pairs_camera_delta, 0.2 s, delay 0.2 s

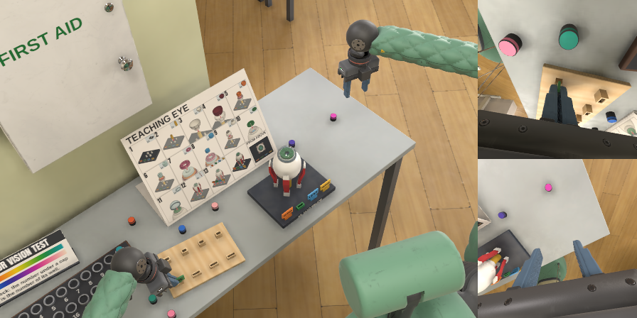R 360 -213 1639, 8 62 78, 92 -34 17, 51. L -186 346 1506, 44 39 81, -48 -66 58, 3. Base. Camera 1418, -8 -62 -78

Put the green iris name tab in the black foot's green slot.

R: position x=+0 y=+0 z=+0 rotation rx=+0.0 ry=-0.1 rz=+0.1 | L: position x=+9 y=-30 z=-26 rotation rx=+0.0 ry=-0.1 rz=+0.0 grip=-3 | base forward=+0 left=+0 turn_left=+0.0
